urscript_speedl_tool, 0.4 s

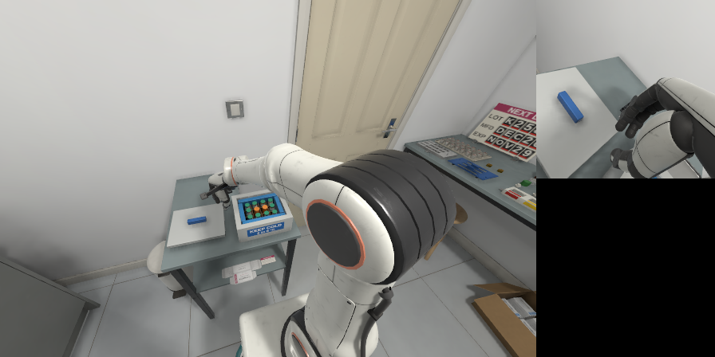R -196 585 519, -3 100 2, -61 -3 79, 29, tips 21 41 176, 33 92 178, 9 91 178, -14 57 94, -31 55 84. Base. Camera 709, 0 65 76, 100 0 0

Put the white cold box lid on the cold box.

speedl(in_tool([0.097, 0.040, 0.031, 0.04, -0.01, 0.33]), a=5)
rq_move(200)
set_thumb([0.000, 0.000, 0.000])
set_index([0.000, 0.000, 0.000])
set_middle([0.000, 0.000, 0.000])
set_ring([0.000, 0.000, 0.000])
set_little([0.000, 0.000, 0.000])
set_base([0.000, 0.000, 0.000])
